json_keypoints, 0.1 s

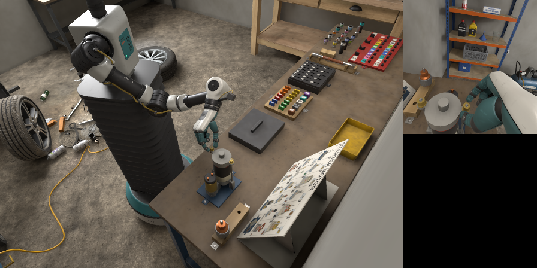R 503 -312 202, 32 -40 -86, -63 -76 12, 9, tips 15 30 124, 16 64 125, 6 43 74, -10 40 66, -21 39 60. Base. Camera 705 -924 970, -24 64 -73, 96 26 -10
{"arm": {"points": [465.1, -264.4, 305.4, 512.0, -300.8, 200.2, 493.8, -322.8, 203.6], "thumb": [15.3, 30.0, 124.0], "index": [15.5, 64.3, 125.1], "middle": [5.9, 43.2, 73.9], "ring": [-10.1, 40.3, 65.9], "little": [-21.4, 38.8, 59.6]}, "base": [0.0, 0.0, 0.000]}

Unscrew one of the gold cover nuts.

{"arm": {"points": [465.3, -264.7, 305.3, 510.9, -302.2, 200.1, 495.3, -321.3, 203.0], "thumb": [15.4, 34.0, 124.0], "index": [15.5, 60.2, 125.1], "middle": [5.8, 43.5, 74.1], "ring": [-10.3, 40.3, 65.4], "little": [-21.3, 38.8, 59.3]}, "base": [0.0, 0.1, 0.000]}
